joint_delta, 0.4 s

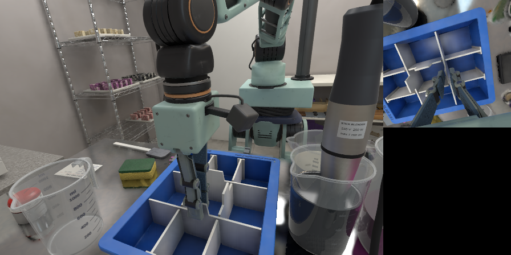R joints -10 62 -34 54 31 71 72, 689 -56 90, 0 -1 -100, 100 -1 0, 15. Torso joints 433. Base. Camera 931 62 334, -84 -40 -37, -40 91 -9

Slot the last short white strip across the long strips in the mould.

R499480496494492524504500 B500500500
